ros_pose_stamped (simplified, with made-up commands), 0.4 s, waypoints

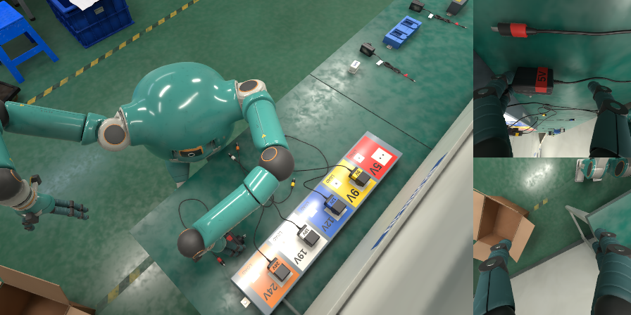R 336 -419 1001, 0 0 -100, 0 100 0, 126, tips 0 -75 146, 12 74 147, -12 74 147. L 464 31 834, -24 41 -88, -88 -47 2, 116, tips 0 67 146, 12 -66 147, -12 -67 147. Base. Camera 764 13 1841, -49 11 -86, 27 96 -3
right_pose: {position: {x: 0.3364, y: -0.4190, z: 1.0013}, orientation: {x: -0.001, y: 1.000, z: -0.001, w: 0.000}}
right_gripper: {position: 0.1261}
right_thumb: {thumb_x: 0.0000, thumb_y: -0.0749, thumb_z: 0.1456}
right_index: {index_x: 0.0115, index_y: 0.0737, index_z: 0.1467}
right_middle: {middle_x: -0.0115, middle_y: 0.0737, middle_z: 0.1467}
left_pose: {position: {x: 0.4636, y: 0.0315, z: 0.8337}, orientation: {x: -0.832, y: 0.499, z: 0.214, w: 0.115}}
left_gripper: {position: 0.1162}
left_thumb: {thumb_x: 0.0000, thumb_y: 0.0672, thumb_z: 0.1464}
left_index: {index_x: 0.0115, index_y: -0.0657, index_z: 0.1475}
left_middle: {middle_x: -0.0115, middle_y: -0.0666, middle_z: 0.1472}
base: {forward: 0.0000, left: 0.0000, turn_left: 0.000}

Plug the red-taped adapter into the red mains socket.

right_pose: {position: {x: 0.3363, y: -0.4189, z: 1.0014}, orientation: {x: -0.001, y: 1.000, z: -0.001, w: 0.000}}
right_index: {index_x: 0.0115, index_y: 0.0736, index_z: 0.1468}
right_middle: {middle_x: -0.0115, middle_y: 0.0736, middle_z: 0.1468}
left_pose: {position: {x: 0.4563, y: 0.0278, z: 0.8345}, orientation: {x: -0.829, y: 0.504, z: 0.222, w: 0.098}}
left_gripper: {position: 0.1105}
left_thumb: {thumb_x: 0.0000, thumb_y: 0.0560, thumb_z: 0.1458}
left_index: {index_x: 0.0115, index_y: -0.0685, index_z: 0.1464}
left_middle: {middle_x: -0.0115, middle_y: -0.0733, middle_z: 0.1462}
base: {forward: -0.0001, left: 0.0002, turn_left: 0.000}
